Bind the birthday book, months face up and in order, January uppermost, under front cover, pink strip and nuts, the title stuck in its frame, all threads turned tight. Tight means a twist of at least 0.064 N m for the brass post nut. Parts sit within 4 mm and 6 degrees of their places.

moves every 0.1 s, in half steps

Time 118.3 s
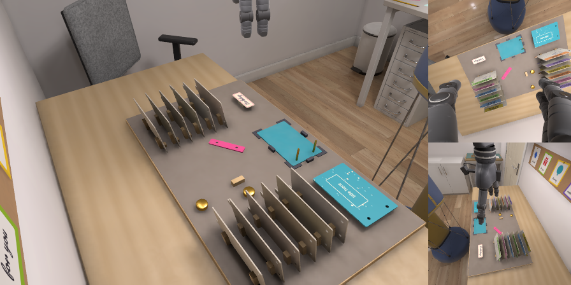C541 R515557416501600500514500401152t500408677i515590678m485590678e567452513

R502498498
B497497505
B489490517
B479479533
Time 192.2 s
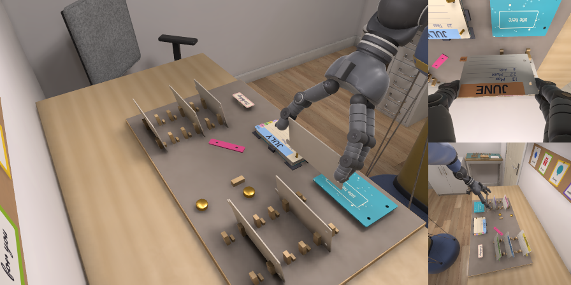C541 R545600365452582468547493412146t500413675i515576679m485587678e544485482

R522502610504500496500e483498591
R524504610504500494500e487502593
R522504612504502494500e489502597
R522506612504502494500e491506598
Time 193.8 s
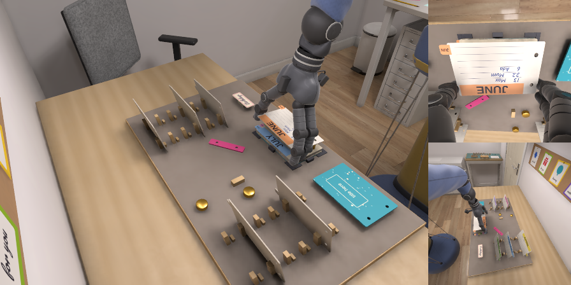C541 R536625399477597491545502411146t500413675i515576679m485587678e535499504

hold
R504498498
hold
hold
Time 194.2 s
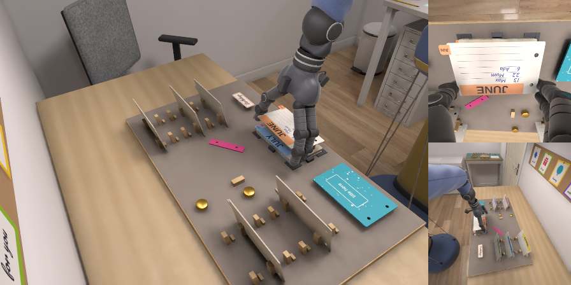C541 R536625399477597491545502411146t500413675i515576679m485587678e535499503

hold
R504500502
R506504506
R506506504
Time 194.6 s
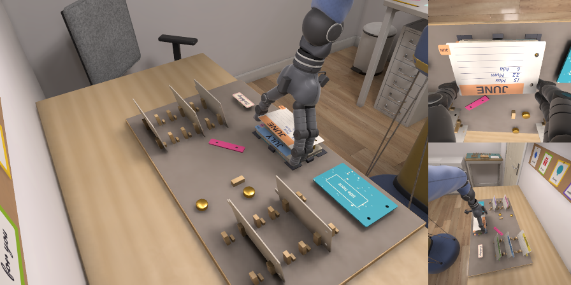C541 R537626400477597491545502411146t500413675i515576679m485587678e535500504

R504506500
R502506498
R502508500
R502510500
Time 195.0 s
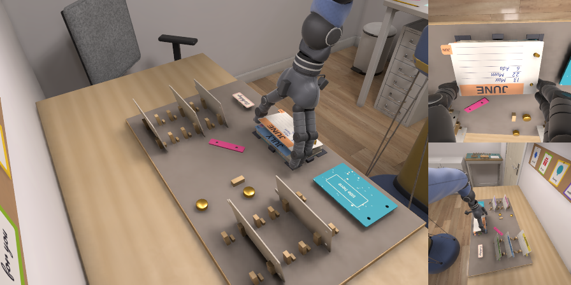C541 R537628400477597491545502411146t500413675i515576679m485587678e534501504

R502510500
R502506500
hold
hold
hold
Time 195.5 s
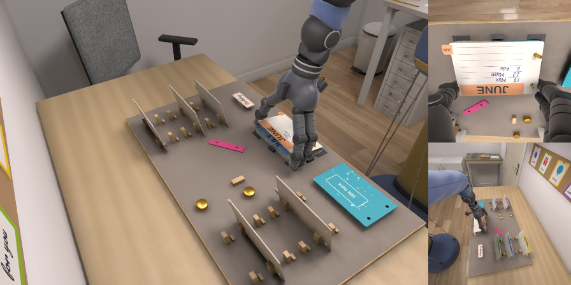C541 R537629400477597491545502411146t500414676i515577679m485587678e534502504

hold
Rt500502501i500497501
R502496498t500499500i500499500
Rt500498500i500501500m500502500
Rt500497500i500503500m500503500
R504496500t500496500i500504500m500504499
R504494500t500494500i500510500m500507497
